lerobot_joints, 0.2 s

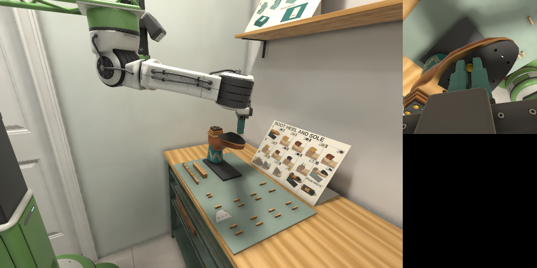R joints 48 82 -93 111 81 -90 93, 842 -3 1072, 0 0 -100, -50 -87 0, 11. Torso joints 556. Base. Camera 287 -680 1365, 42 84 -35, 90 -44 2
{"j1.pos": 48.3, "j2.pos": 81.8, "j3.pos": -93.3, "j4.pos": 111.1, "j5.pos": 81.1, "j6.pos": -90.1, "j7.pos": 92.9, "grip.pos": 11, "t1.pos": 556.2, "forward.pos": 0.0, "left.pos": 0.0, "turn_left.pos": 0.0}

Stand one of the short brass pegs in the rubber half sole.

{"j1.pos": 48.3, "j2.pos": 81.6, "j3.pos": -93.5, "j4.pos": 111.1, "j5.pos": 80.9, "j6.pos": -90.0, "j7.pos": 93.0, "grip.pos": 6, "t1.pos": 556.2, "forward.pos": 0.1, "left.pos": 0.0, "turn_left.pos": 0.0}
